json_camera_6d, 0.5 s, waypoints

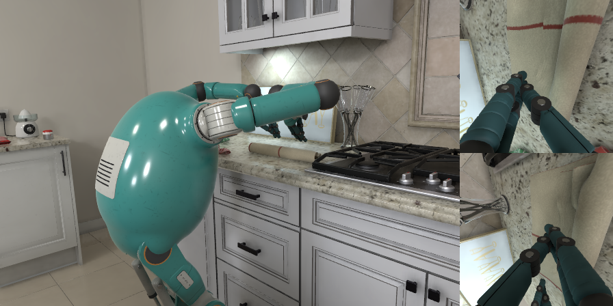R 311 -83 1563, 54 61 58, -53 78 -33, 0, tips 0 20 144, 12 22 157, -12 23 157. L 193 -74 1686, 41 78 47, -64 62 -46, 0, tips 0 -23 143, 12 -24 157, -12 -25 158. Base. Camera 1242, -3 -98 -19
{"right": {"position": [0.311, -0.083, 1.563], "rotation": [0.652, 0.126, -0.748, -0.528, 0.783, -0.328], "gripper": 0.000, "thumb": [0.000, 0.020, 0.144], "index": [0.012, 0.022, 0.157], "middle": [-0.012, 0.023, 0.157]}, "left": {"position": [0.193, -0.074, 1.686], "rotation": [0.649, 0.115, -0.752, -0.639, 0.619, -0.457], "gripper": 0.000, "thumb": [0.000, -0.023, 0.143], "index": [0.012, -0.024, 0.157], "middle": [-0.012, -0.025, 0.158]}, "base": [0.000, 0.000, 0.000]}

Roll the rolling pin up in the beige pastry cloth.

{"right": {"position": [0.319, -0.077, 1.573], "rotation": [0.653, 0.126, -0.747, -0.345, 0.927, -0.145], "gripper": 0.000, "thumb": [0.000, 0.035, 0.134], "index": [0.012, 0.010, 0.155], "middle": [-0.012, 0.015, 0.156]}, "left": {"position": [0.199, -0.056, 1.694], "rotation": [0.642, 0.125, -0.757, -0.552, 0.759, -0.344], "gripper": 0.000, "thumb": [0.000, -0.037, 0.132], "index": [0.012, -0.016, 0.156], "middle": [-0.012, -0.015, 0.157]}, "base": [0.000, 0.000, 0.000]}
